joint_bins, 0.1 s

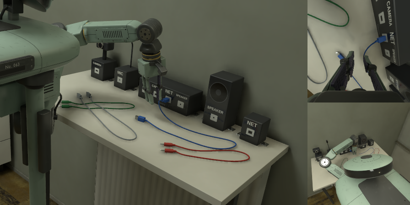R joints -38 114 64 113 68 96 37, 611 -188 84, 19 -8 -98, 85 -48 20, 26. Torso joints 614. Base. Camera -524 -810 592, 81 44 -38, 52 -85 11

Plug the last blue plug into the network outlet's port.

132 128 130 126 120 133 99 55 128 128 128 128
